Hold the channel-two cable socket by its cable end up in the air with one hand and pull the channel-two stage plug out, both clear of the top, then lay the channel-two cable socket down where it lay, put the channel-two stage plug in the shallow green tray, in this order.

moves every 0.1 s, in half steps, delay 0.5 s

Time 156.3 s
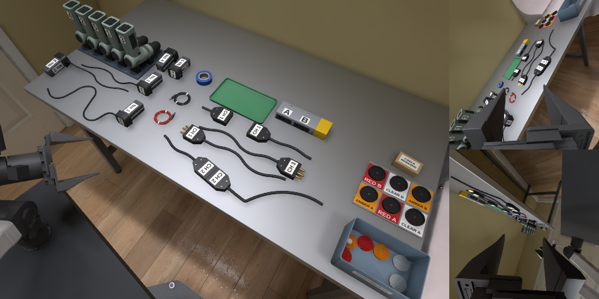C558 R488648244484535592407526474075 L424629326580542543515555418075

hold
R503498510497504504500 L505498502504508505500
R505494524492510511500 L514498502511520510500
R511484541487518519500 L522498509522536518500
R516468557486524527500 L529496515534550524500
R527454569487532533500 L540498523544564528500
R536448576485538538500 L550504529552572526500
R540444579484540541500 L555514536557574522500
R542446582484540545500 L561524540562578519500
R542446584484540550500 L567532543565578515500
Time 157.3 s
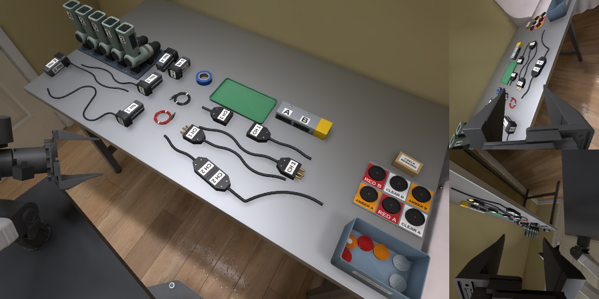C558 R489647250486542590403513479075 L428630327583546531493564424075

R543450586482540555500 L573538545565578511500
R543456590482540560500 L575544542564578509500
R545464589482538560500 L575550537565574506500
R546470591481538567500 L575552531564576505500
R546472596481540571500 L570552526563576503500
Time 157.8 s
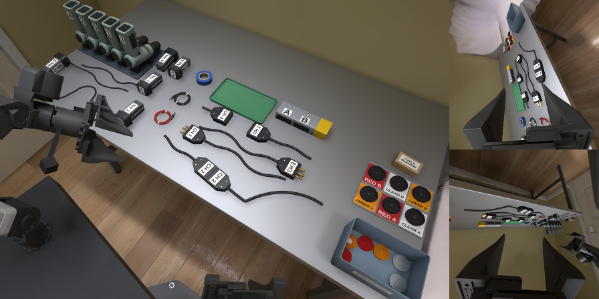C558 R498635269495550587403476508075 L442635335584555502447582481075

R540476596479540577500 L562552523563576503500
R533480597476540580500 L555548522563578503500
R527488589471538583500 L548544521562578504500
R523496576468536582500 L539542521559578503500
R515506564464536582500 L528542517555580505500
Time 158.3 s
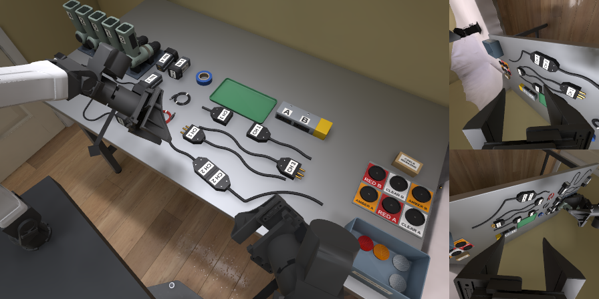C558 R509625292493557582436435540075 L461645344577561483458569559075

R509514556459534582500 L527542509553586508500
R502522546457530576500 L521544501546584509500
R492526535459524566500 L512546497536578510500
R494528525465518552500 L505544496528566511500
R495528518472514542500 L504540494520554510500
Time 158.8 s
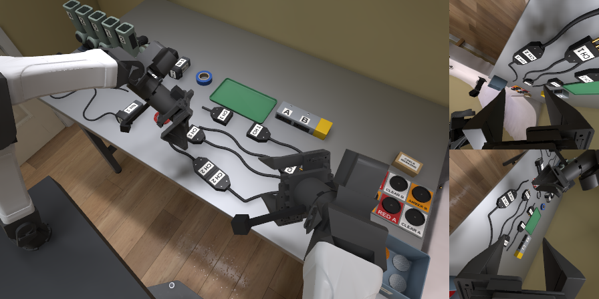C558 R515621312476563574503424565075 L472654349563573473511525596075

R496522511480508527500 L500528491511534508500
R496514506 L498518492503518507500
hold
L496508495
hold
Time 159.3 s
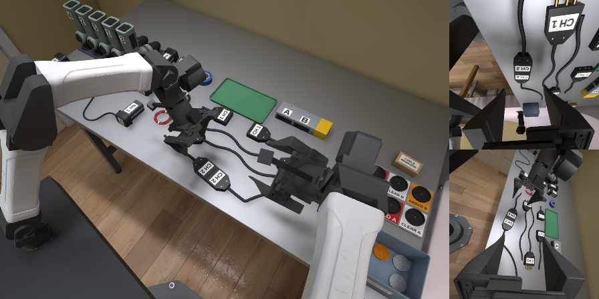C558 R515625320457565562548459577075 L476663350541585467563499578075

L499520494499506503500
L508540494500504500500
L513558489
L512572483496500500500
L509576482
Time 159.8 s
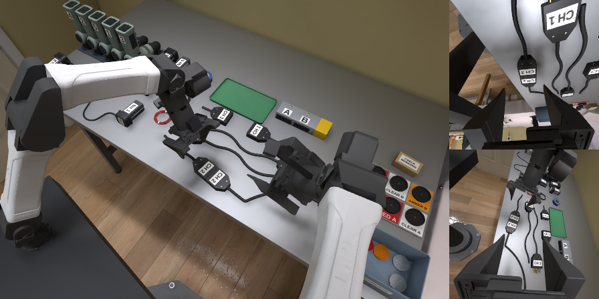C558 R515626321455566560551464578075 L476664349538586466567499574075

L507576481495498498500
L507570483
L507562483496498500500
L510554484
L507544486
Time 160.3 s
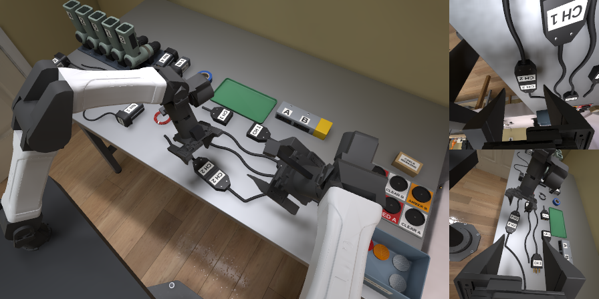C558 R515626321455566560551464578075 L479675348539585466568498574075

L503532488
hold
hold
L499516489496500502460
L499516489496500502460
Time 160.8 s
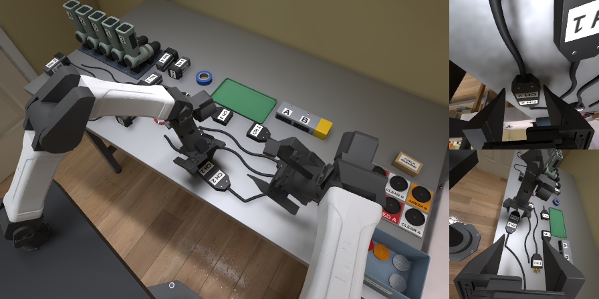C558 R515626321455566560551464578075 L481686346541585466567497574075

L497516490496500502460
L497516488495500503460
L496516487495500503490
L496500487495500503490
L497474488495500503490
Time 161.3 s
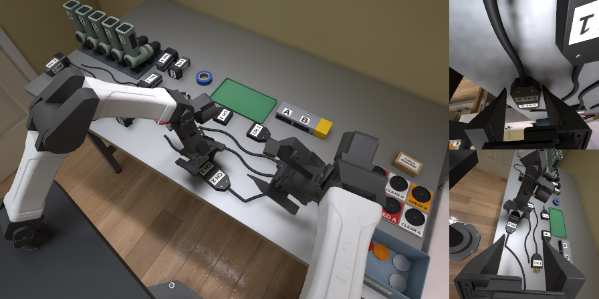C558 R515626321455566560551464578075 L482687346541585466567497574055

L498438487
L507394492
L521356501505498491500
L529336506512496483500
L529336501518492478500
L528346498522488476500
L536358487524486475500
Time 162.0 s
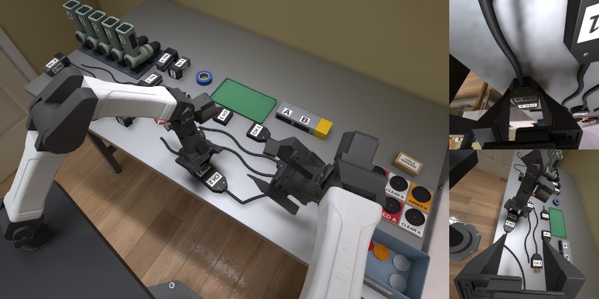C558 R515626321455566560551464578075 L479682344536585463567504574055

L551368473525484474500
L573392463525486474500
L587420460525488474500
L588444467523490474500
L576452474519492475500
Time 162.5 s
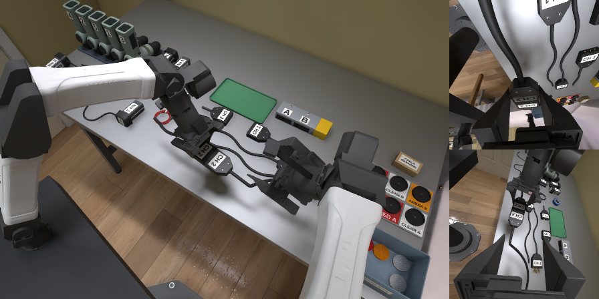C558 R515626321455566560551464578075 L483652344547585477560488579055

L555460485515496480500
L537466493
hold
hold
hold
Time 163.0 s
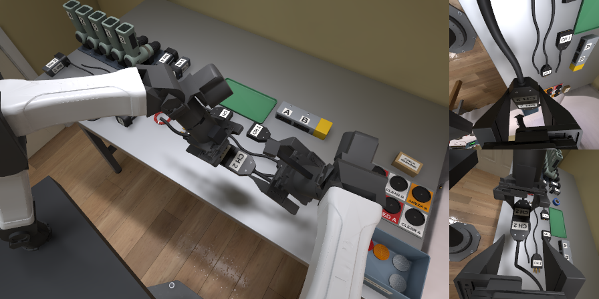C558 R515626321455566560551464578075 L497642335556583495550470581055

hold
hold
hold
hold
hold
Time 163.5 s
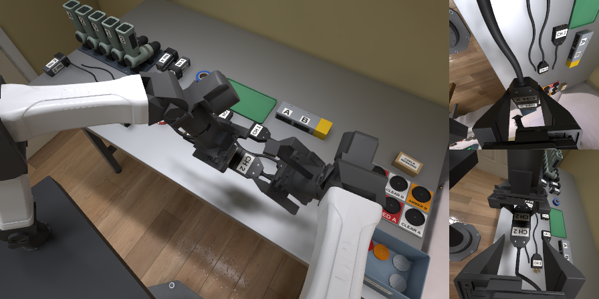C558 R515626321455566560551464578075 L499642333557582497550468581055

hold
R495526504499498507500
R492550506503498510500
R489570510505496511500
R486578513506496513500
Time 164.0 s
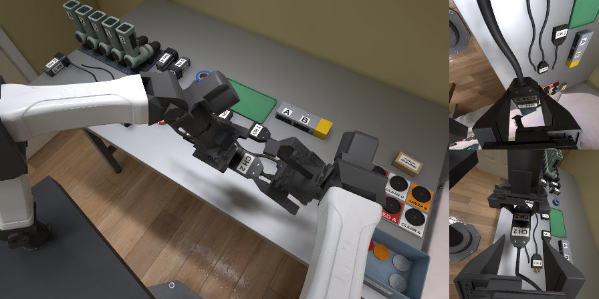C558 R515626321455566560551464578075 L499642333557582497550468581055

R484566517505496511500
R481556516503496507500
R480546514501496506500
R481542511
R486534507
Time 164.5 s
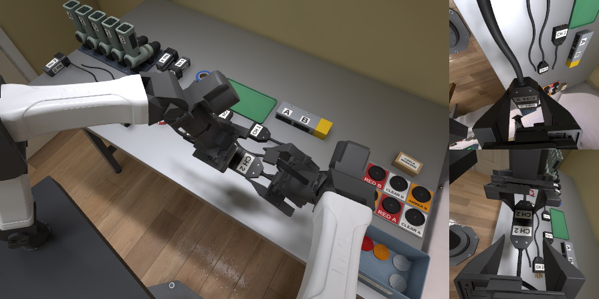C558 R513635323451562562551463578075 L499642333557582497550468581055

hold
hold
hold
hold
hold
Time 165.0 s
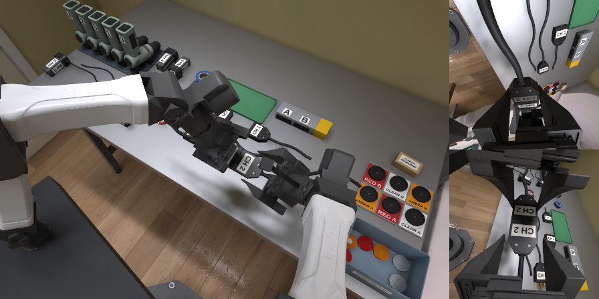C558 R511643327449558563551461577075 L499642333557582497550468581055

R491518500497498504460
R491518500497498504460
R493518499495498504460
R493518499495498504490
R497518499495500503490 L515474508504498489500
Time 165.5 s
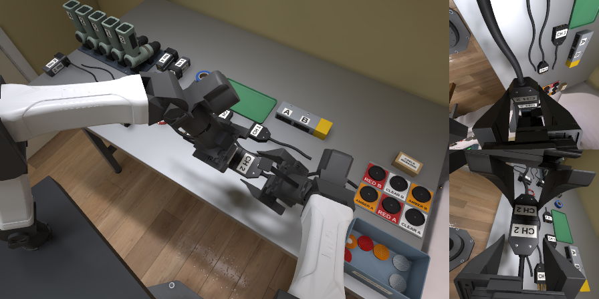C558 R511643327449558563551461577075 L499642333557582497550468581055

R540524492491512495490 L467500533510486511500
R589534482486526489500 L408530562516474539500
R631550473478538482500 L344542586521462563500
R672564462473550475500 L281546612529452584500
R716576446466562472500 L227542629535444605500
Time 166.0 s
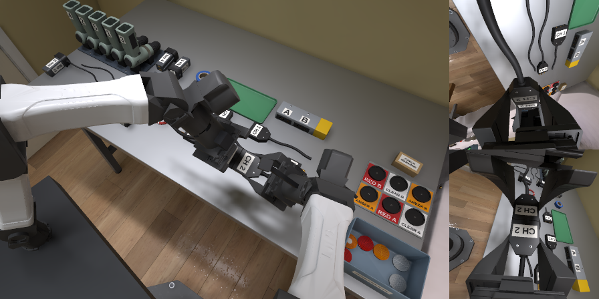C558 R511643326449558563551461577054 L499641334557582498549468581055

R757588430459572466500 L173538641542438624500
R783594415456580463500 L134528649545434640500
R795596408455584462500 L117518646544436647500
R682552440474552479500 L280490568520466584500
R495510503495502498500 L492480484503504505500
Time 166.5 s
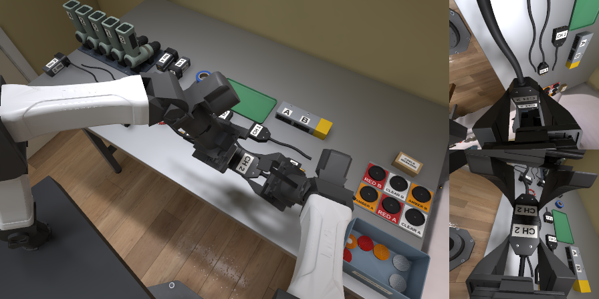C558 R514645325451560563552462576054 L496643336554584500548469582055

R375484553510470511500 L606488449495520462500
R360472556514464515500 L631484455493522448500
R412476533512476512500 L596478474496514460500
R472484511507490505500 L547474495500506478500
hold
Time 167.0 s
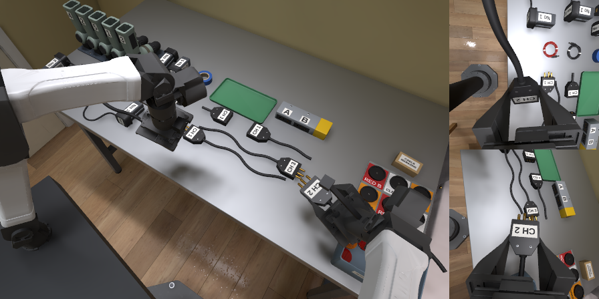C558 R551655314485576564571464560054 L455649354498597522539480590055

hold
hold
L512476503
R503490505 L513478505
R500490509505498502500 L523488507499506489500
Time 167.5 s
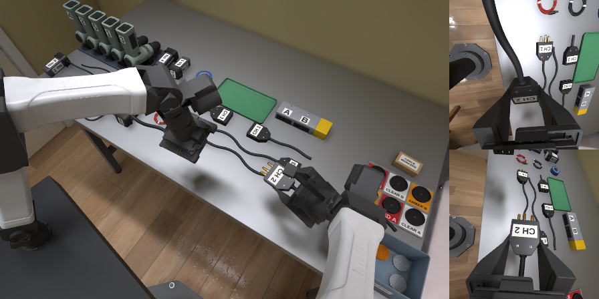C558 R532652321469571563563465570054 L471650347521597515542477588055

R497488512507496501500 L537502507493510486500
R493484519510494502500 L547524506486516480500
R489482523512490503500 L546552507482520480500
R481480525512488503500 L534576506476524483500
R475478526512486503500 L521596501471526485500
R471476527512486503500 L513602500469526486500
R471478527512486503500 L513598498469526486500
R473480526512486506500 L511590499474522488500
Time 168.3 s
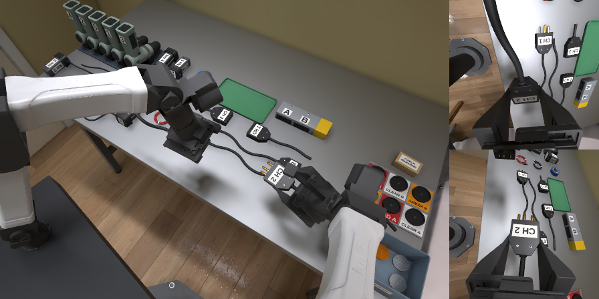C558 R531651322468570564562464570054 L477652347530595507547479586055

R475480526512486506500 L509582496482516491500
R476480525511486504500 L508568498490510494500
R477482522511488504500 L503556501
R480484518509488505500 L501544502
R483486515 L498534501
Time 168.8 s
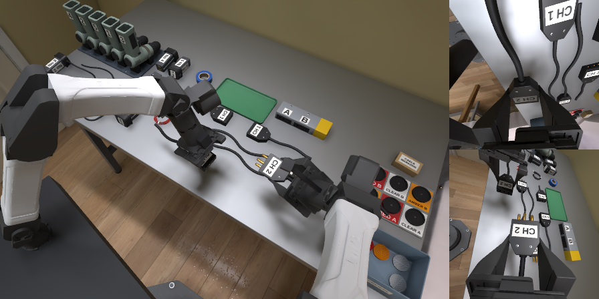C558 R527648327462565566557460572054 L482673347540589477563492578055

R486486513 L498524501
R488488508505494502500
hold
hold
L500512500497502499520
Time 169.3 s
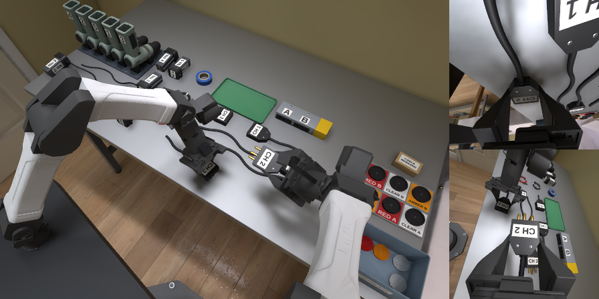C558 R524646331456561566553458574054 L483686347541586470567494574055

hold
hold
hold
L498508501
L498478505500500500500
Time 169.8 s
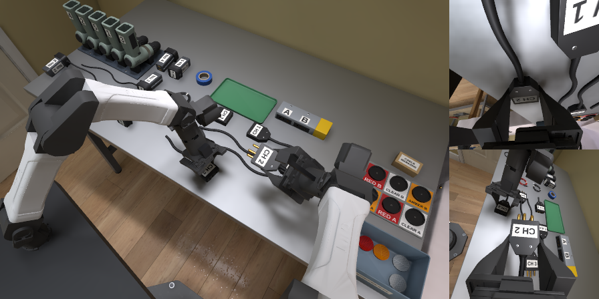C558 R523645332455561566552458574054 L483687347541586470567494574067

L497444512504500498500
L500410513505498496500
L504384513506498490500
L515368513507496481500
L520364510506492475500
L524370504505490473500
L529380495503490474500
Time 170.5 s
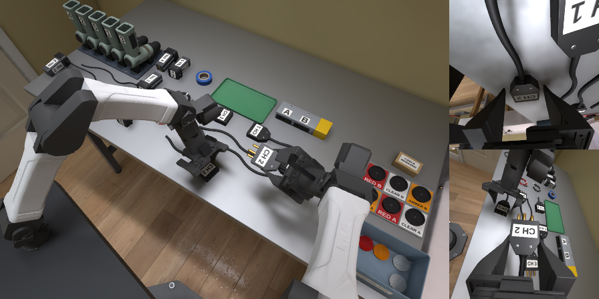C558 R523645332455561566552458574054 L482683347540586470567495574075

L541382489503490474500
L556386482505490473500
L576394468506492471500
L590406457508494470500
L593432458509494473500
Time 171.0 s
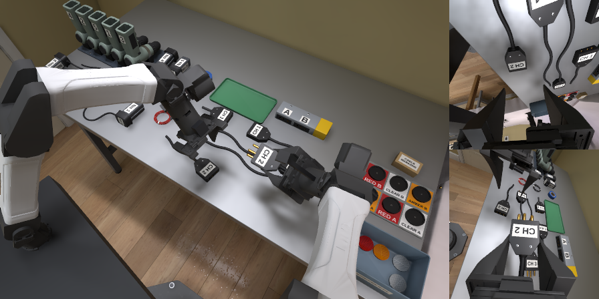C558 R523645332455561566552458574054 L486657348553581475562484577075

L587456463509494478500
L569480473
L552504484503498492500
L533516491
hold
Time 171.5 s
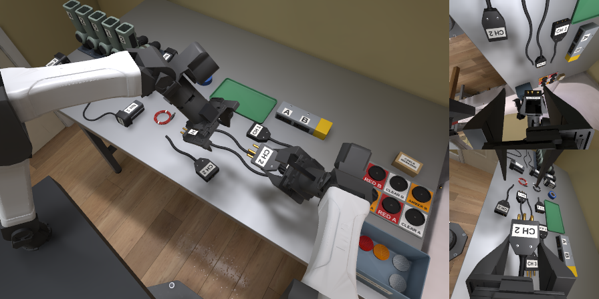C558 R523645332455561566552458574054 L500638341568570480552472581075

L511510499
hold
L511506499
L525516492
L541528485500500500500
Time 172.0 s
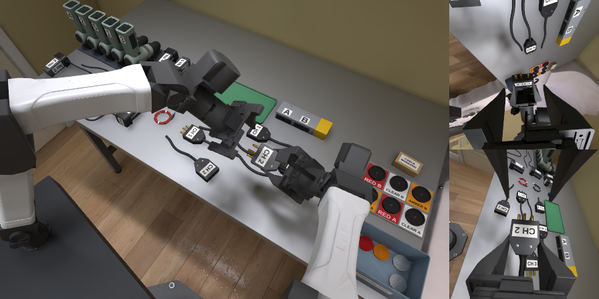C558 R523645332455561566552458574054 L512635335574565484548465581075

L549534481498500501500
L546534485498500501500
L539528493
L530524497
L521516497
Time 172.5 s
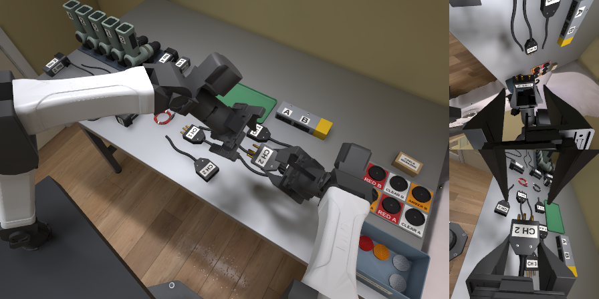C558 R523645332455561566552458574054 L514637334574565484548466581075

hold
hold
hold
L510506502502500499460
L510506502502498499460
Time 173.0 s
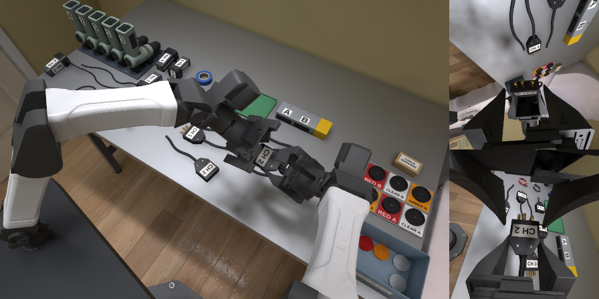C558 R523645332455561566552458574054 L521643331573565482549467581075

L512506501501498497460
L508508498500500500460
L508508498500500500490
L508508498500500500490
L508506498500500500490
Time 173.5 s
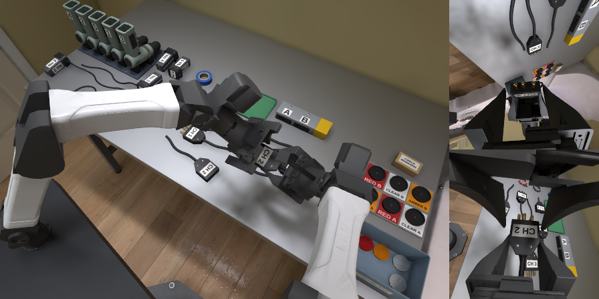C558 R523645332455561566552458574054 L521643331574565483549466581054

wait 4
R494492505505496502521
hold
hold
hold
R499486498
R513464485
R523442465
R539422443
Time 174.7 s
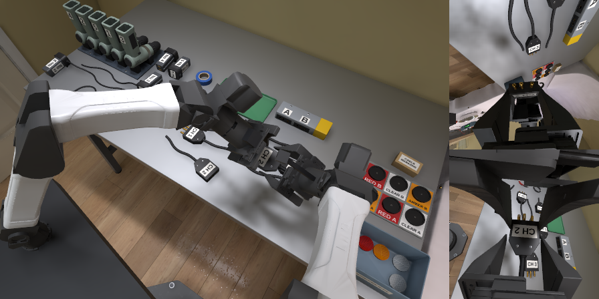C558 R523645332455560566552458574075 L521643331574565483549466581054

R547408427 L506506508
R551404420 L502504523
R544414421 L497496544496492497500
R528438433 L492484571491476495500
R513456454 L489480592488462493500
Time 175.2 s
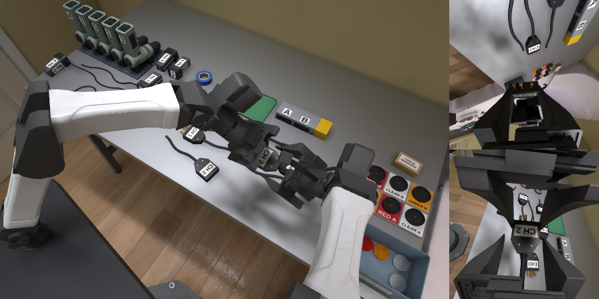C558 R525642327453560564552459575075 L521643331574565483549466581054

R507470472 L488478605486452489500
L490478609487450486500
L490482609488448484500
L486486611488448484500
L485490612490448483500
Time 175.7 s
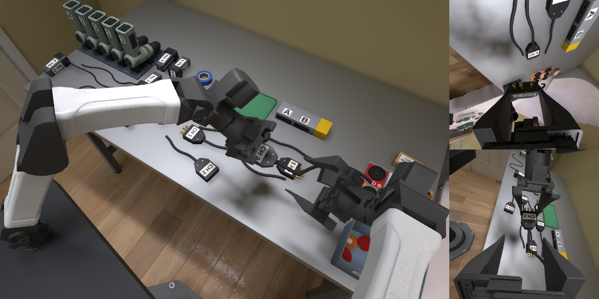C558 R536628311454560566551458575075 L518645340574566487541471587054

L481498613490448483500
L477504615491446482500
L477508613493446481500
L478512608494446478500
L479520605496446478500
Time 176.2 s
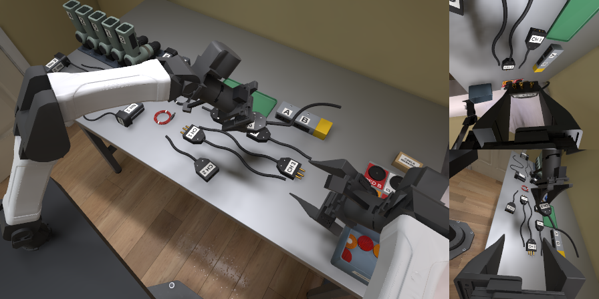C558 R536627309454560566551458575075 L512643364578561511500483598054

L479530603497446479500
L479542601497450479500
L484550596499454480500
L489550587503464483500
L497542577
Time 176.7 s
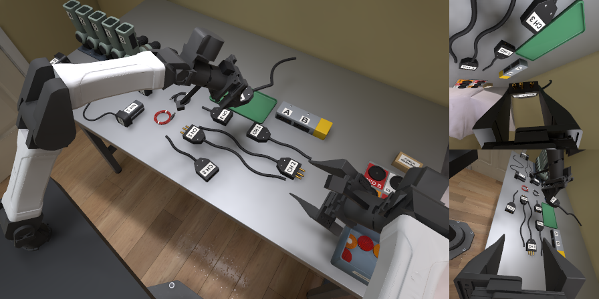C558 R536627309454560566551458575075 L506646388574554540456494590054

L502532565
L510520553509496491500
L512508539
hold
hold
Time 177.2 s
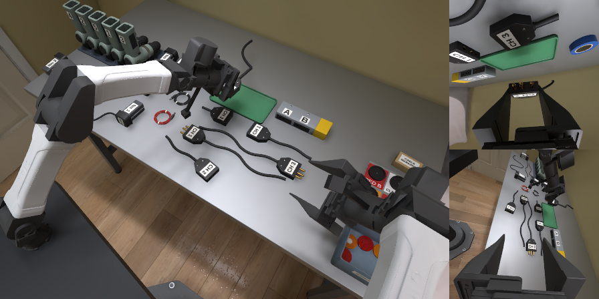C558 R536627309454560566551458575075 L500661407561551561428504569054

hold
hold
hold
hold
L514494524502500495500
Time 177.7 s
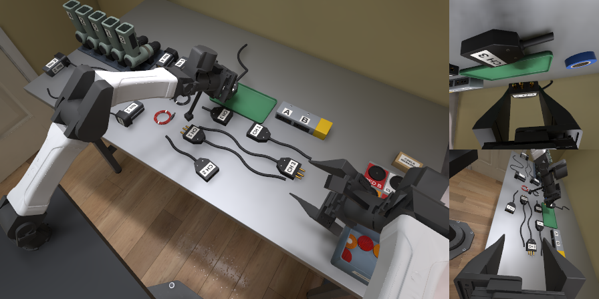C558 R536627309454560566551458575075 L500669413560550562426504568054

L520510533497498499500
L521526534492498502500
L519536531488498503500
L512544525487500506500
L506544517489500505500
L503538510
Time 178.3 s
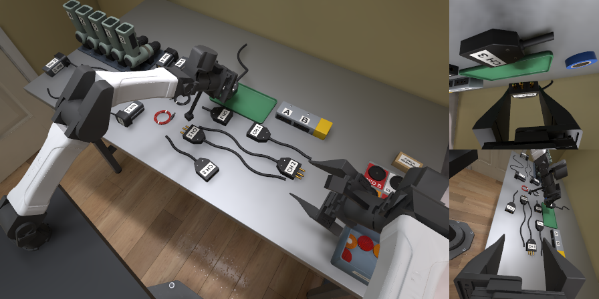C558 R536627309454560566551458575075 L501670415560551562426505568054

L501532506
L494542501
hold
L488546493
hold
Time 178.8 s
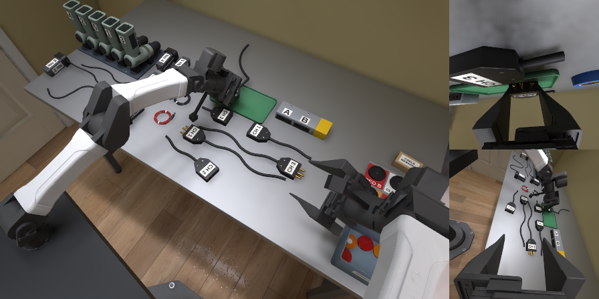C558 R536627309454560566551458575075 L505676420558558558426507567054

L492530497493498503521
hold
hold
hold
L497502504499500498500
